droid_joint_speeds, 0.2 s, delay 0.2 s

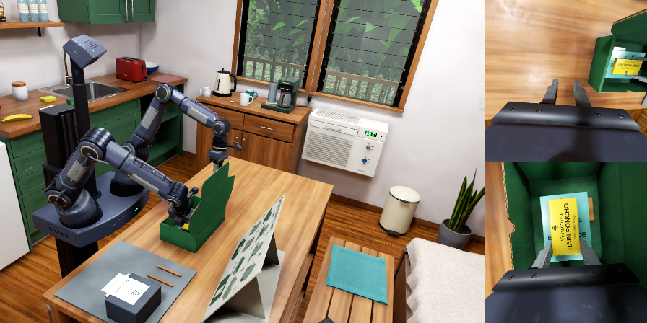R joints -16 41 -4 87 9 51 -83, 519 -33 40, 0 41 -91, 100 -1 0, 54. L joints -3 21 -6 86 -8 69 -1, 496 252 143, 7 -17 -98, 0 -98 17, 30. Torso joints 441. Base. Camera 1081 -999 899, -32 84 -44, 91 39 10

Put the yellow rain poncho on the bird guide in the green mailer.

[0.01, 0.01, 0.00, -0.01, 0.01, 0.01, 0.00, 0.41, 0.00, 0.00, 0.00, 0.00, 0.00, 0.00, 0.00, 0.73, 0.000, 0.000, 0.000, 0.00]
